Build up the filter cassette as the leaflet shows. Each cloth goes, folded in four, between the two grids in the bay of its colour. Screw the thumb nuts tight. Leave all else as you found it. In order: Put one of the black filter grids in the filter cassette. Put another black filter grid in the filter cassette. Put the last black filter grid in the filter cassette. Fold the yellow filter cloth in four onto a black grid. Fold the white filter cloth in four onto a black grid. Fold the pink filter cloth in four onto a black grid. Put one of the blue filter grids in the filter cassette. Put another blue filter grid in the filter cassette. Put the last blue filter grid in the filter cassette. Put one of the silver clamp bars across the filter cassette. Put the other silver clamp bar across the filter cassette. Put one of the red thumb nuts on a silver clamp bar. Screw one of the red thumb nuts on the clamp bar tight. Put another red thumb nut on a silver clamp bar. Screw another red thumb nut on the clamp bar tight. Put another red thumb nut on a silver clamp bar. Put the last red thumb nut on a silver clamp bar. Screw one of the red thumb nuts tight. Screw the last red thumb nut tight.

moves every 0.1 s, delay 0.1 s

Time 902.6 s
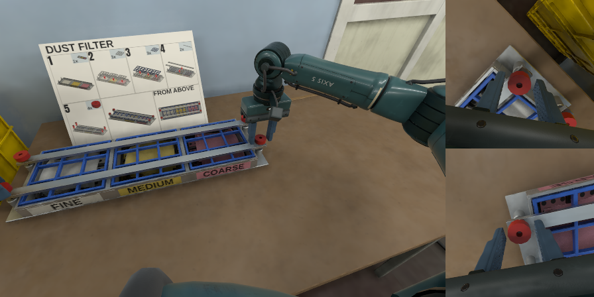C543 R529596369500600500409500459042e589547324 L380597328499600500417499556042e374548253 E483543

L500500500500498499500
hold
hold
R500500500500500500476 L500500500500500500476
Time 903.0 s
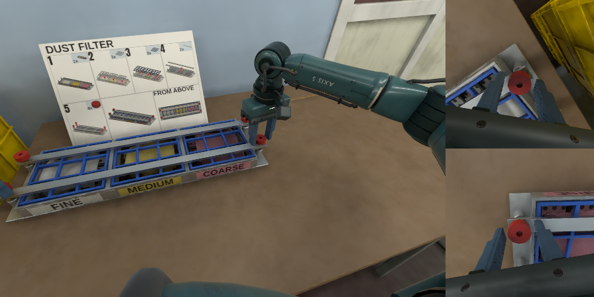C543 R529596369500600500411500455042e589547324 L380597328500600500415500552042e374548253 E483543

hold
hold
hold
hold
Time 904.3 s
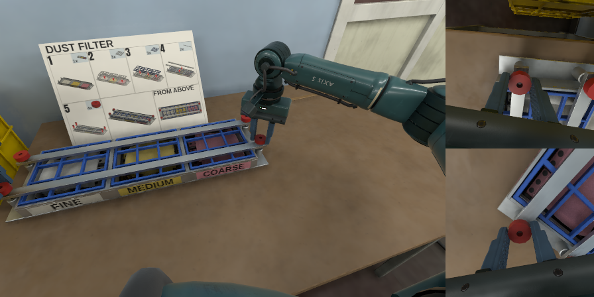C543 R529596369500600500417500555031e589548324 L380597328500600500503500600030e374547253 E483543

R500500500500548500500 L500500500500548500500
R500500500500548500500 L500500500501548500500
R500500500500549500500 L500500499501548500500
R500500500500548501500 L500500499500548500500
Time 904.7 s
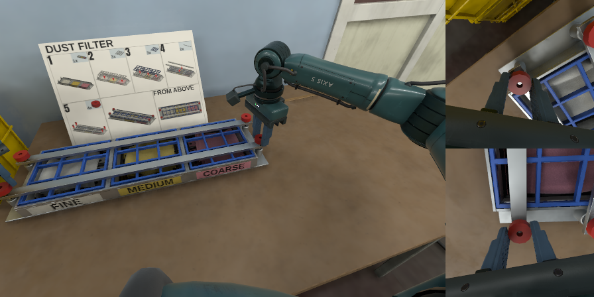C543 R529596369500600500471500596031e589549324 L380597328500600500566500575030e374546253 E483543

R500500500500548501500 L500500499500548500500
R500500500500548500500 L500500499500548500500
R500500500500548500500e500499500 L500500499500548500500
R500500500500548500500 L500500499500549500500
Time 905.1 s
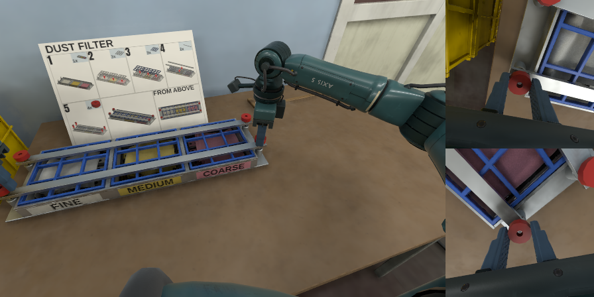C543 R529596369500600500540500592031e589549324 L380597328500600500599500515030e374546253 E483543

R500500500499548500500 L500500499500548500500
R500500500499549500500 L500500499500548500500
R500500500500548500500 L500500499500548500500
R500500500500548500500 L500500499500548500500
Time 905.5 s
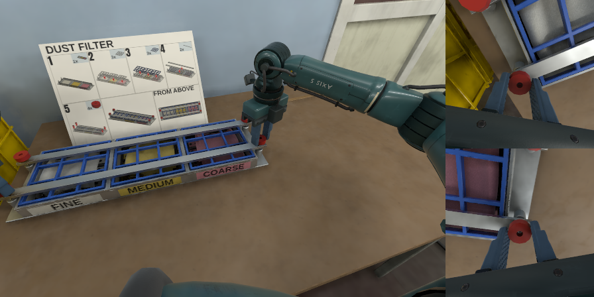C543 R529596369500600500590500544031e588550324 L380597328500600500585500447030e373546253 E483543

R500500500500548500500 L499500499500548500500
R500500500500548500500 L499500499500548501500
R500500500500548500500 L499500499500548501500
R500500500500548500500 L499500499500548500500
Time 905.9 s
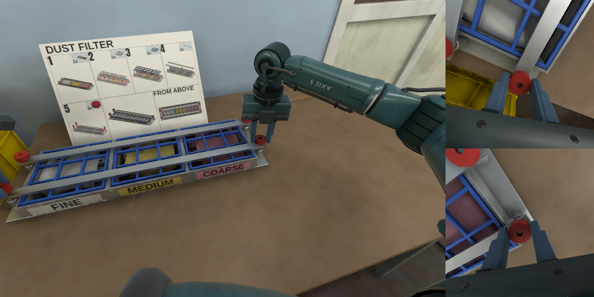C543 R529596369500600500597500477031e588552324 L380597328500600500531500405030e373546253 E483543

R500500500500548500500 L499500500500548500500
R500500500500548500500 L499500500500548500500
R500500500500548500500 L499500500500548500500e499495498
R500500500500548500500e500500500 L499500500501548500500
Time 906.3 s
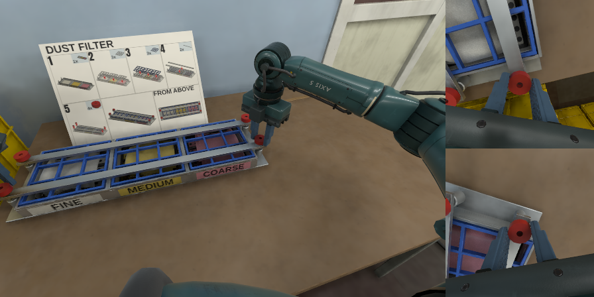C543 R529596369500600500560500420031e588553324 L380597328500600500463500407030e373545253 E483543

R500500500500548500500 L499500500501548500500
R500500500500546500500 L500500500501545500500
R500500500500529500500 L500500500500529500500
R500500500500511500500
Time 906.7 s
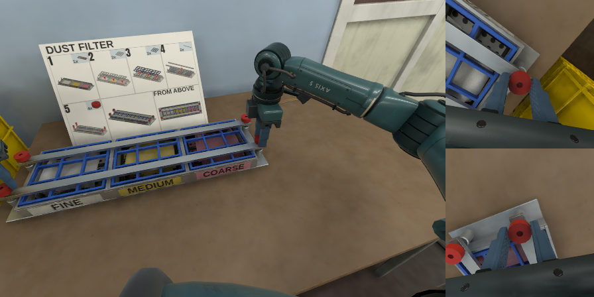C543 R529596369500600500498500400031e588554324 L380597328500600500414500449030e373544253 E483543

L500500500500502500500
hold
hold
R500500500500500500511 L500500500500500500512
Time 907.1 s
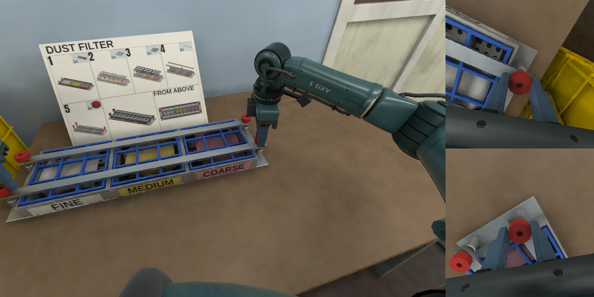C543 R529596369500600500494500400031e588554324 L380597328500600500412500452030e373544253 E483543

hold
hold
hold
hold
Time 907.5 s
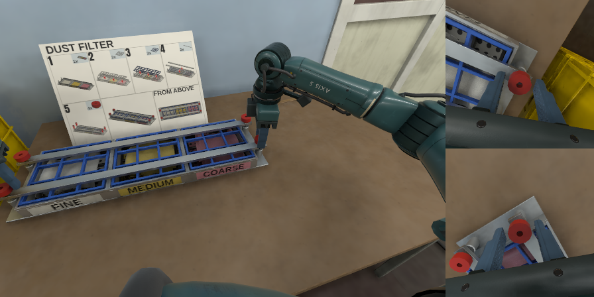C543 R529596369500600500494500400042e588554324 L380597328500600500412500452042e373544253 E483543

hold
R500500500500478500500 L500500500500477500500
R500500500500455500500 L500500500500455500500
R500500500500445500500 L500500500500445500500
R500500500500445500500 L500500500500445500500
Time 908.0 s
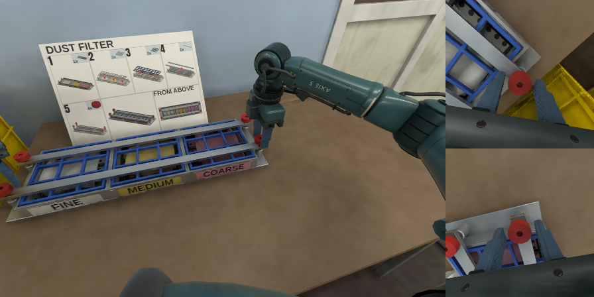C543 R529596369500600500544500410042e588553324 L380597328500600500447500415042e373544253 E483543

R500500500500445500500 L500500500500445500500
R500500500500444500500 L500500500500445500500
R500500500500444500500 L500500500500444500500
R500500500500445500500 L500501500500444500500
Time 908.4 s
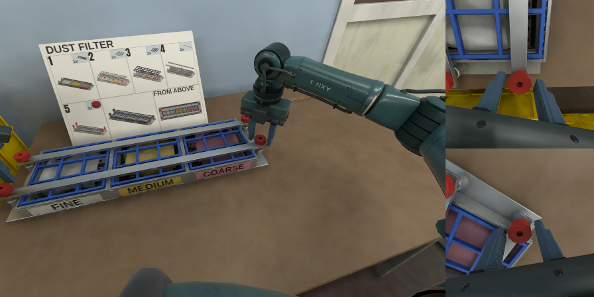C543 R529596369500600500595500469042e588552324 L380597328500600500524500403042e373545253 E483543

R500500500500445501500 L500500500500444500500
R500500500500444501500 L500500500500445500500
R500500500501444500500 L500500500500445500500
R500500500501445500500 L500500500500445500500
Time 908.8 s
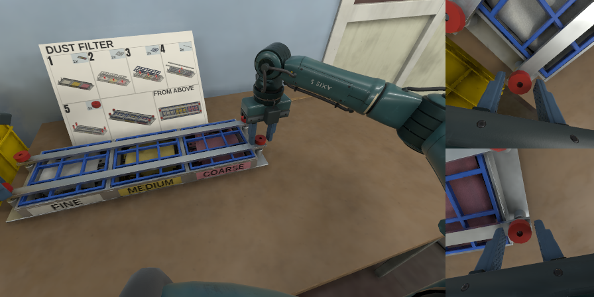C543 R529596369500600500588500547042e588551324 L380598328499600500586501450042e373546253 E483543

R500500500500444500500 L500500500500444500500
R500500500500444500500 L500500500500444499500
R500500500500445500500 L500500500500444499500
R500500500500445500500 L500500500500445500500e500499501
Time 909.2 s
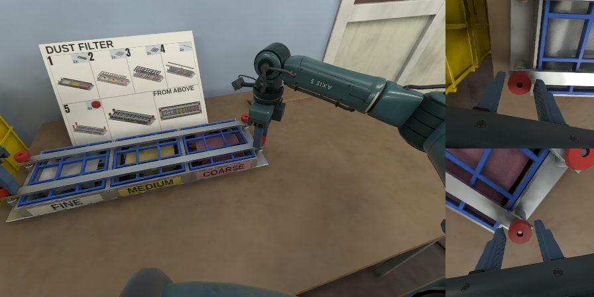C543 R529596369500600500527500596042e589550324 L380598328500600500596500528042e374547253 E483543

R500500500500444500500 L500500500500445500500
R500500500500444500500 L500500500500444500500
R500500500500445500500 L499500499499444500500
R500500500500445500500 L500500500499444500500
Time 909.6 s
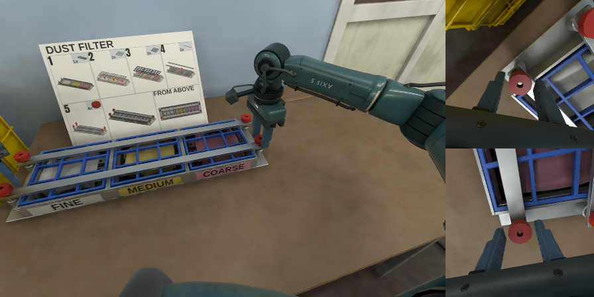C543 R529597369500600500449500586042e589549324 L380598327500600500546500589042e374547253 E483543

R500500500500444500500 L500500500500445500500
R500500500500444500500 L500500500500445500500
R500500500500444500500 L500500500500444500500
R500500500500445500500 L500500500500444500500e500499502
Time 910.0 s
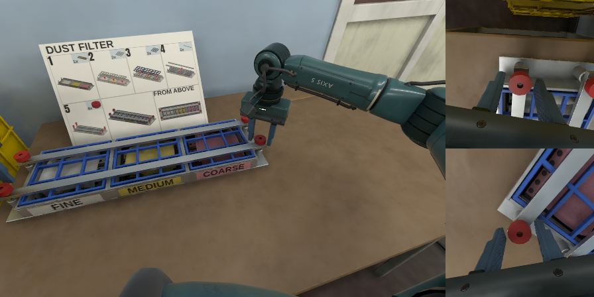C543 R529597369500600500403500523042e589548324 L380598328500600500468500595042e374548253 E483543

R500499500500445500500 L500500500500444500500
R500499500500448500500 L500500500500448500500
R500500500500466500500 L500500500500467500500
hold
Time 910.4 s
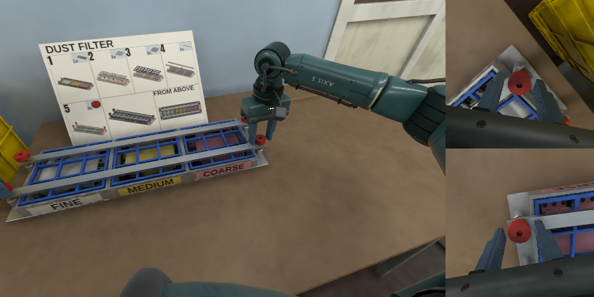C543 R529596369500600500410500456042e589547324 L380597328499600500416499554042e374548253 E483543

hold
L500500500500500499500
hold
hold
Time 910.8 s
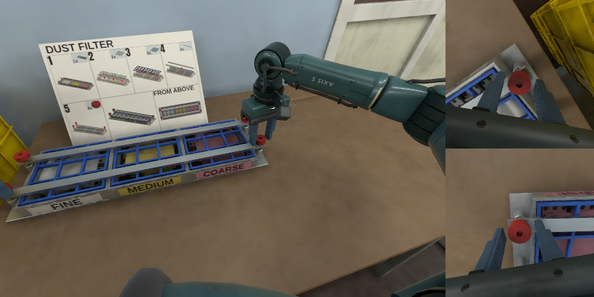C543 R529596369500600500411500455042e589547324 L380597328500600500415500552042e374548253 E483543

R500500500500500500476 L500500500500500500476
hold
hold
hold
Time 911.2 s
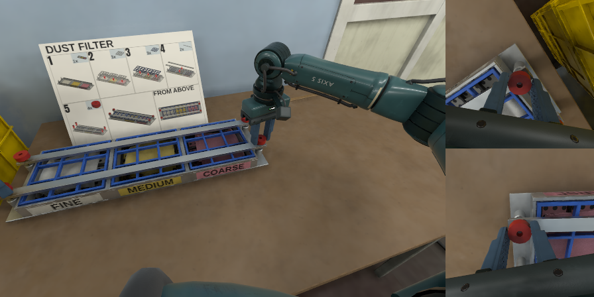C543 R529596369500600500411500455030e589547324 L380597328500600500415500552031e374548253 E483543

hold
hold
R500500500500519500500 L500500500500520501500
R500500500500539500500e499498501 L500500500500539501500
R500500500500548500500 L500500500500547501500
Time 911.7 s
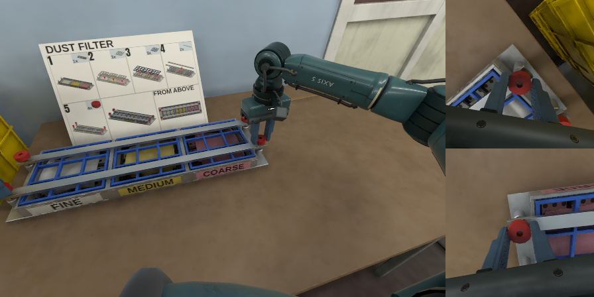C543 R529596369500600500402500480030e589547324 L380597328500600500432500573031e374548253 E483543

R500500500500548500500 L500500500500548500500
R500500500500548500500 L500500500500548500500
R500500500500548500500 L500500500500548500500
R500500500500548500500 L500500500501548500500
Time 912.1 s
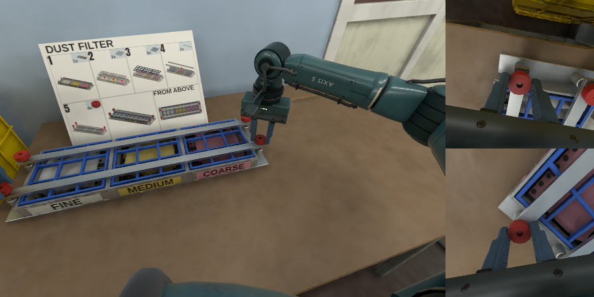C543 R529596369500600500412500548030e589547324 L380597328500600500494500600031e374547253 E483543

R500500500500548500500 L500500500501548500500
R500500500500548500500 L500500500501548500500
R500500500500548500500 L500500500501548500500e499495500
R500500500500548500500 L500500500501549500500
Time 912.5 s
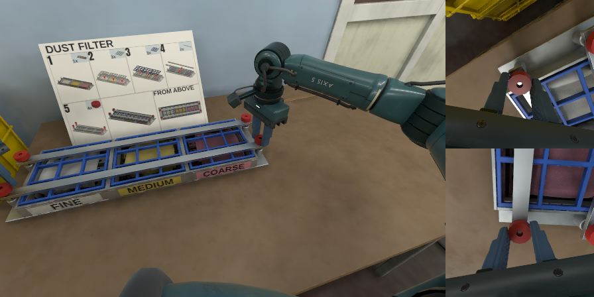C543 R529596369500600500463500593030e589549324 L380597328500600500560500580031e374547253 E483543

R500500500500548500500 L500500499501548500500
R500500500500548500500 L500500499500548500500
R500500500500548500500 L500500499500548500500
R500500500500548500500 L500500499500548500500
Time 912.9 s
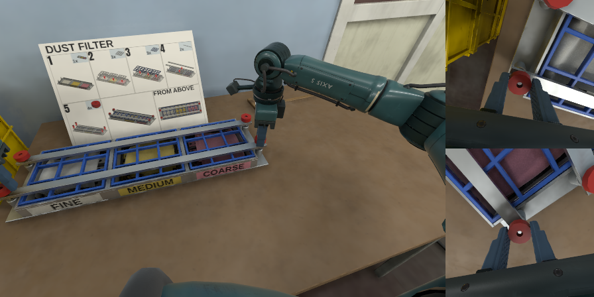C543 R529596369500600500532500595030e589550324 L380597328499600500597500523031e374546253 E483543

R500500500500548500500 L500500499500548500500
R500500500500549500500e500500500 L500500499500548500500
R500500500500549500500 L500500499500548500500
R500500500500548500500 L500500499500548500500
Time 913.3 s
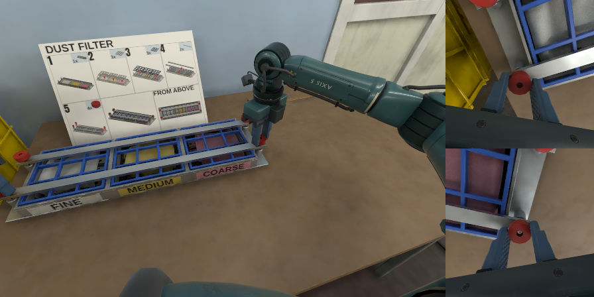C543 R529596369500600500585500552030e588550324 L380597328500600500589500455031e373546253 E483543

R500500500500548500500 L500500499500549500500
R500500500500548500500 L500500499500549500500
R500500500500548500500 L499500499500548500500
R500500500500548500500 L499500499500548500500
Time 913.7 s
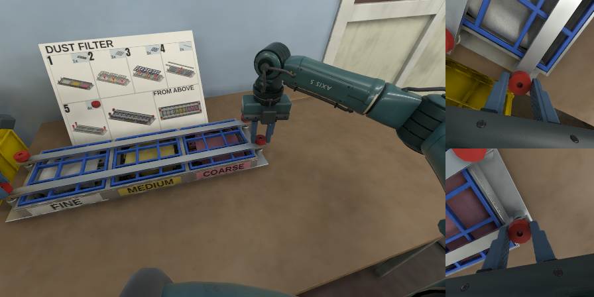C543 R529596369500600500600500494030e588551324 L380597328500600500547500412031e373545253 E483543

R500500500500548500500 L499500499500548500500
R500500500500548500500 L499500500500548500500
R500500500500548501500 L499500500500548500500
R500500500500548501500e501500500 L499500500500548500500e500496498
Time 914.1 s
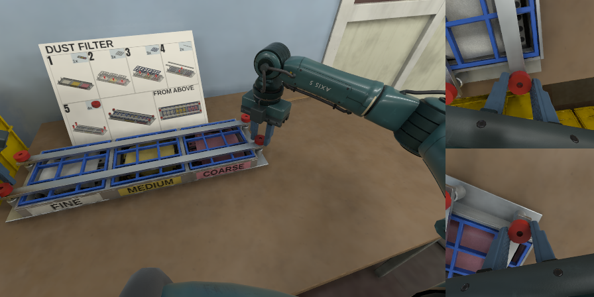C543 R529596369500600500566500425030e588553324 L380598328500600500471500404031e373545253 E483543

R500500500500548500500 L499500500500548500500
R500500500500549500500 L499500500501548500500
R500500500500545500500 L500500500501545500500
R500500500500529500500 L500500500500529500500
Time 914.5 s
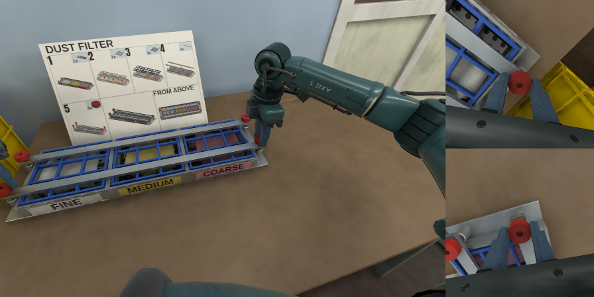C543 R529596369500600500511500401029e588553324 L380597328500600500422500438031e373544253 E483543

R499500500 L500500500500511500500
hold
hold
R499500500500500500513 L500500500500500500511
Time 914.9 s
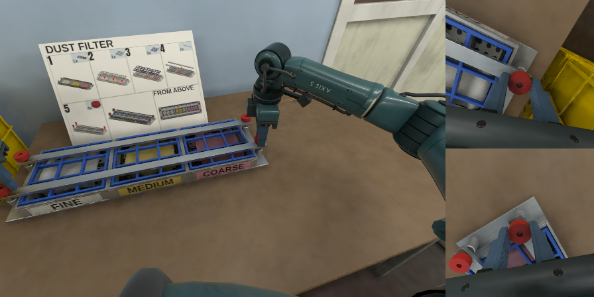C543 R529596369500600500494500400029e588554324 L380597328500600500412500452031e373544253 E483543

hold
hold
L500500500
hold
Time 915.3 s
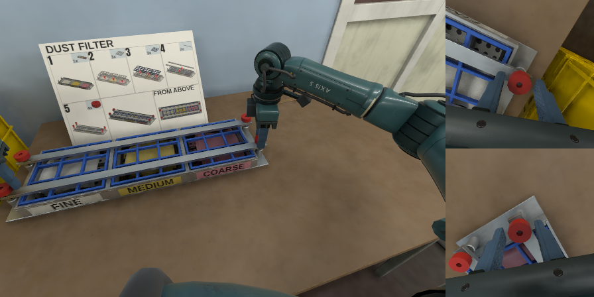C543 R529596369500600500494500400042e588554324 L380597328500600500412500452042e373544253 E483543

hold
R500500500500478500500 L500500500500478500500
R500500500500455500500 L500500500500455500500
R500500500500445500500 L500500500500445500500
R500500500500445500500 L500500500500445500500
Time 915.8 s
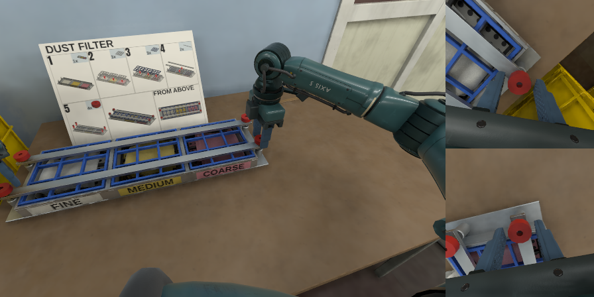C543 R529596369500600500535500406042e588553324 L380597328500600500438500421042e373545253 E483543

R501500500500445500500 L500500500500444500500
R501500500500444500500 L500500500500444500500
R500500500500444500500 L500500500500444500500e500499501
R500500500500444500500 L500500500500445500500
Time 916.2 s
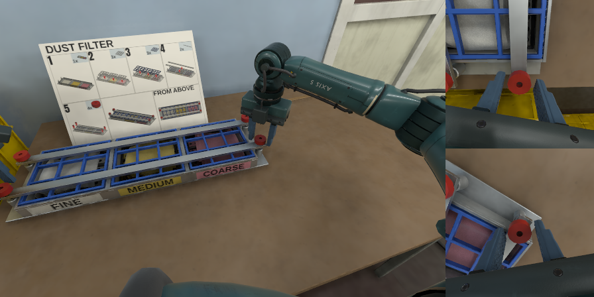C543 R529596369500600500592500460042e588552324 L380597327500600500514500401042e373545253 E483543

R500500500500444500500 L500500500500445500500
R500500500501445501500 L500500500500444500500
R500500500501445501500 L500500500500444500500
R500500500500445500500 L500500500500445500500
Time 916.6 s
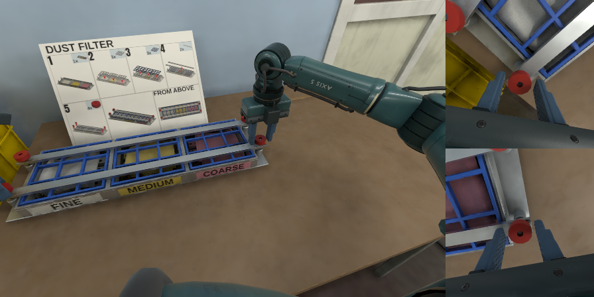C543 R529597369499600500588500547042e589550324 L380598328500600500587500450042e373546253 E483543

R500500500500444499500 L500500500500445500500
R500500500500444500500 L500500500500444500500
R500500500500444500500 L500500500500444500500e500499501
R500500500500445500500 L500500500500445500500
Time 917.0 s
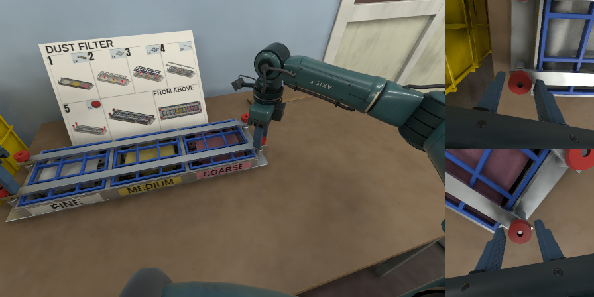C543 R529597369500600500536500593042e588550324 L380598327500600500598500518042e374547253 E483543

R500500500500445500500 L500500500500445500500
R500500500500444501500 L500500500500444499500
R500500500500444501500 L500500500500444499500
R500500500500445500500 L500500500499444500500
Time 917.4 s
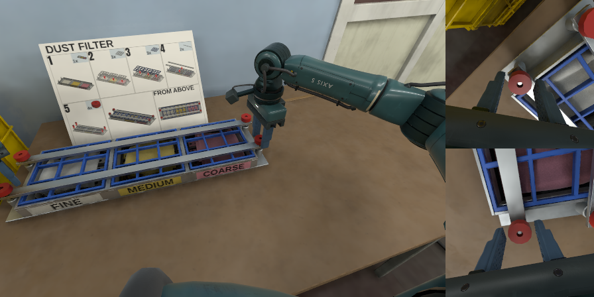C543 R529597369499600500449500586042e589549324 L380597328500600501546499589042e374547253 E483543

R500500500500445500500 L500500500499445500500
R500500500500444500500 L500500500500445500500
R500500500501444500500 L499500500500444500500e500500500
R500499500501445500500 L500500500500444500500
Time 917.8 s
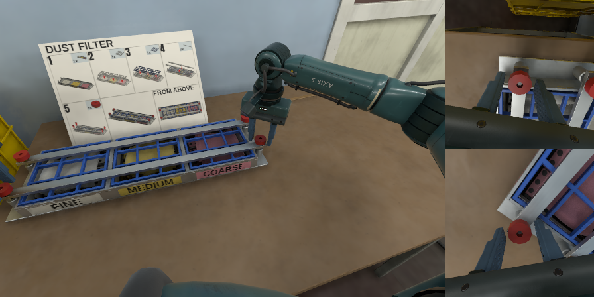C543 R529597369500600500403500523042e589548324 L380598327500600500468500595042e374548253 E483543

R500500500500445500500 L500500500500445500500
R500500500500448500500 L500500500500449500500
R500500500500467500500 L500500500500467500500
R500500500500487500500 L500500500499487500500
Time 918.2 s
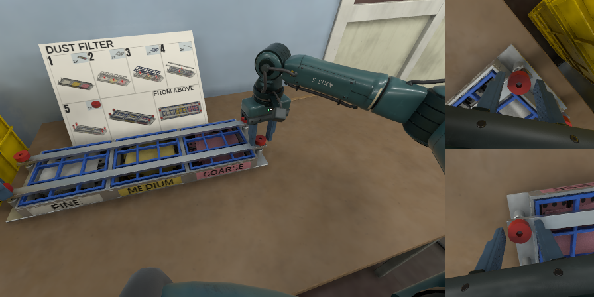C543 R529597369500600500410500457042e589547324 L380598328500600501416499554042e374549253 E483543

hold
L500500500
R500500500500500500476 L500501500500500500476
hold
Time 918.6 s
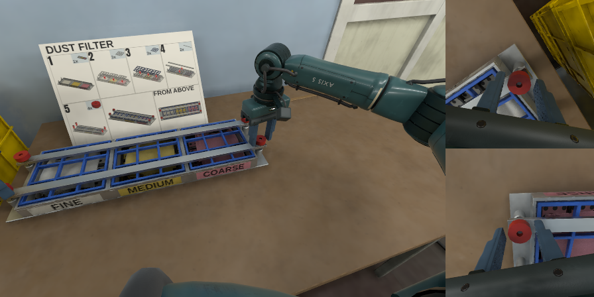C543 R529597369500600500411500455037e589547324 L380598328500600500415500552042e374549253 E483543

L500500500
hold
hold
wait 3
R500500500500513500500 L500500500501512500500
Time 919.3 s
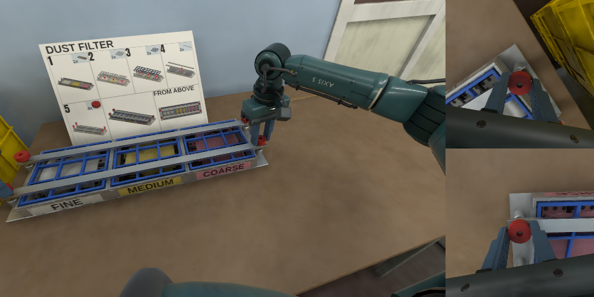C543 R529597369500600500411500455030e589547324 L380598328500600500415500552030e374549253 E483543

R500500500500525500500 L500500500501524500500
R500500500500530500500 L500500500500530500500
R500500500500530500500 L500500500500530500500
R500500500500530500500 L500500500500530500500
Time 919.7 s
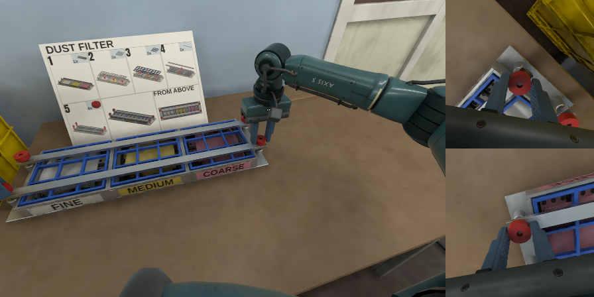C543 R529597369500600500401500487030e589548324 L380598328500600500436500577030e374548253 E483543

R500500500500530500500e501497500 L500500500500530500500
R500500500500530500500 L500500500500530500500e499495500
R500500500499530500500 L500500500500530500500
R500500500499530500500 L500500500500530500500
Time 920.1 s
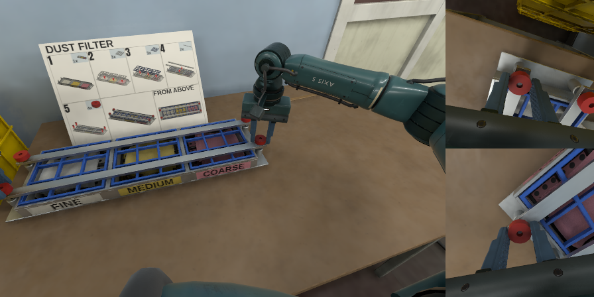C543 R529596369500600500403500525030e589547324 L380598328500600500469500595030e374547253 E483543

R500500500500529500500 L500500500500530500500
R500500500500529500500 L500500500500530500500
R500500500500530500500 L500500500500530500500
R500500500500530500500 L500500500500530500500
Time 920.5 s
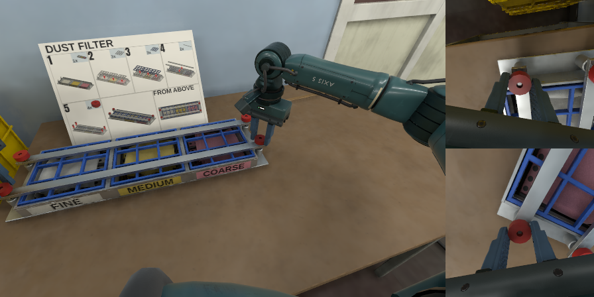C543 R529596369500600500422500563030e589547324 L380597328500600500513500599030e374546253 E483543

R500500500500530500500 L500500500500530500500
R500500500500530500500 L500500499500530500500
R500500500500530500500 L500500499501530500500
R500500500500530500500 L500500499500530500500
